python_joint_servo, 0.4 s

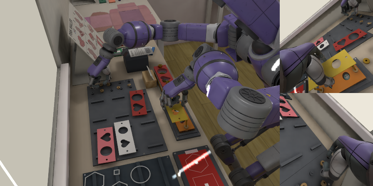R joints 116 46 -67 72 78 -65 0, 691 -251 33, -1 1 -100, 91 41 0, 9, tips 18 30 106, 18 65 108, 6 43 74, -10 40 66. L joints 146 25 -94 131 70 -92 105, 440 0 77, 0 0 -100, -100 1 0, 36, tips 15 -11 125, 15 -82 126, 6 -44 69, -10 -41 62. Torso joints 247. Base. Camera 666 669 717, -12 -77 -63, -98 21 -7
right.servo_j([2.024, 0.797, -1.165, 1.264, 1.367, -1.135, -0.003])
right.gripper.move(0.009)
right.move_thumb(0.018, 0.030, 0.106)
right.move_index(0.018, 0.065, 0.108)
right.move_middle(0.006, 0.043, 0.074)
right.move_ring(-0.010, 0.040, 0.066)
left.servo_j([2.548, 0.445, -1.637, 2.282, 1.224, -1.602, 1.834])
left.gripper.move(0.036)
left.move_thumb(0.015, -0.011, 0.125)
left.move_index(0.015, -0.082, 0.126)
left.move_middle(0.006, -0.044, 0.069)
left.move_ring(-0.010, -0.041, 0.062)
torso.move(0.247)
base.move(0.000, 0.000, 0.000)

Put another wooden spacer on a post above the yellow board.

right.servo_j([2.026, 0.791, -1.167, 1.253, 1.357, -1.131, -0.007])
right.move_index(0.018, 0.064, 0.108)
right.move_middle(0.006, 0.044, 0.074)
left.servo_j([2.548, 0.445, -1.636, 2.281, 1.225, -1.600, 1.832])
left.gripper.move(0.022)
left.move_thumb(0.015, -0.014, 0.124)
left.move_index(0.015, -0.079, 0.126)
